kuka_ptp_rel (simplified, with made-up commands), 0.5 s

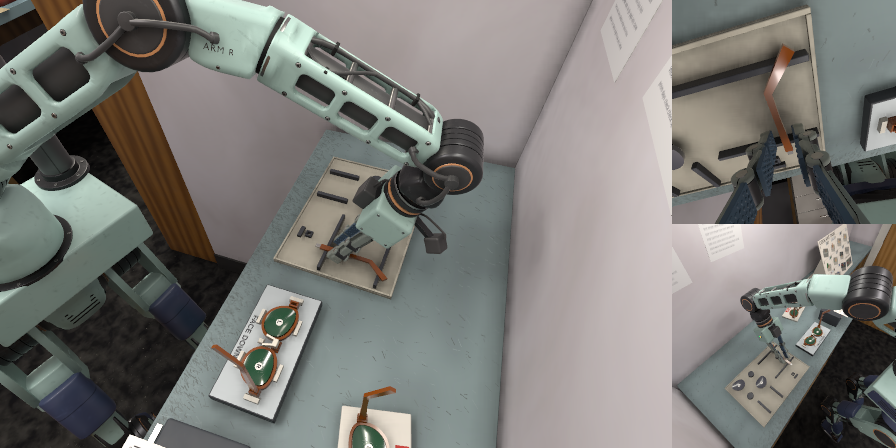R joints -46 55 -21 66 25 91 9, 411 328 920, -49 -12 -87, 24 -97 0, 22. Torso joints 348. Camera 638 -6 1460, -37 52 -77, 82 58 -1

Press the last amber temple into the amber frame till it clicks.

PTP_REL {A1 0.06, A2 0.47, A3 0.18, A4 0.29, A5 0.05, A6 -0.75, A7 -0.15}
